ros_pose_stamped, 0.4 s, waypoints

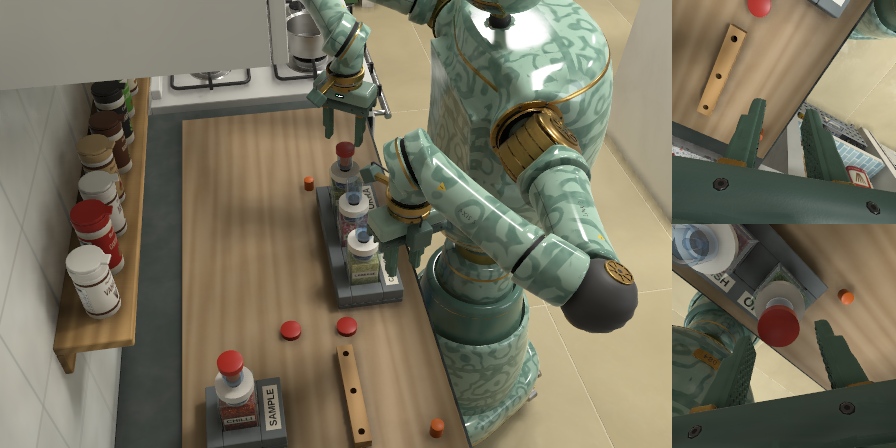R 332 -15 223, 1 1 -100, 83 -56 1, 52. L 301 342 241, 0 0 -100, -96 -28 0, 32. Base. Camera 517 1011 1037, -11 -69 -71, -99 16 0
right_pose: {position: {x: 0.3320, y: -0.0152, z: 0.2230}, orientation: {x: 0.883, y: 0.470, z: 0.006, w: 0.000}}
right_gripper: {position: 0.0518}
left_pose: {position: {x: 0.3005, y: 0.3420, z: 0.2406}, orientation: {x: -0.801, y: 0.599, z: 0.000, w: 0.001}}
left_gripper: {position: 0.0318}
base: {forward: 0.0000, left: 0.0000, turn_left: 0.000}

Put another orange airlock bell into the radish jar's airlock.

right_pose: {position: {x: 0.3740, y: -0.0779, z: 0.2102}, orientation: {x: 0.884, y: 0.468, z: 0.004, w: -0.001}}
left_pose: {position: {x: 0.3006, y: 0.3415, z: 0.2405}, orientation: {x: -0.800, y: 0.600, z: 0.003, w: 0.000}}
base: {forward: -0.0008, left: -0.0009, turn_left: 0.000}
